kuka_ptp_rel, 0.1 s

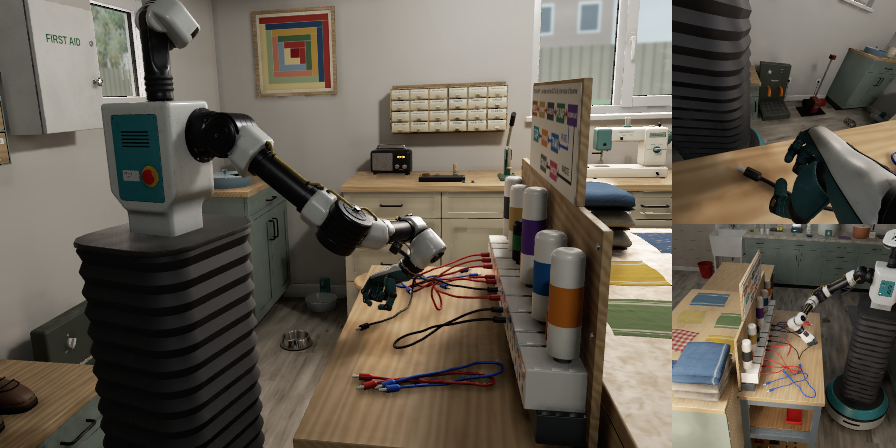R joints -4 54 82 97 -92 -69, 260 -422 40, -37 17 -91, 38 92 1, 13, tips 17 27 107, 17 67 108, 6 43 74, -10 40 66, -21 39 59. Torso joints 425. Base. Camera -1033 -968 593, 87 44 -22, 44 -90 -4

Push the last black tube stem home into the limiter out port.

PTP_REL {A1 -0.03, A2 -0.05, A3 0.21, A4 -0.21, A5 -0.20, A6 0.18}
GRIP(13.1)
